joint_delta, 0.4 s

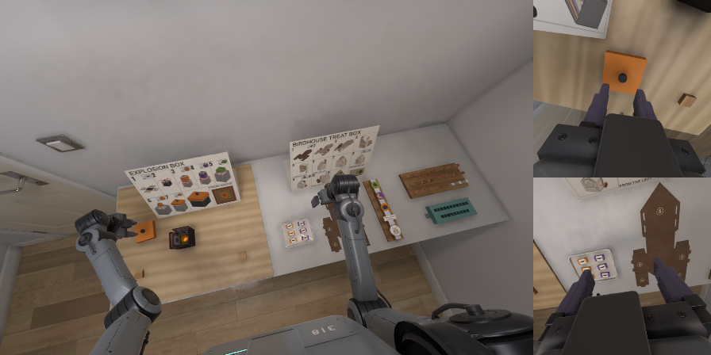R joints -12 -1 7 111 2 -99 -10, 359 -293 202, 0 0 -100, 0 -100 0, 94. L joints 14 13 36 62 -14 -80 -108, 426 546 118, 0 0 -100, -99 -10 0, 40. Torso joints 762. Base. Camera 215 -11 989, 35 -7 -93, -20 -98 0

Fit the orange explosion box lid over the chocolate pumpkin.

L512514487444505533501500 B500500500
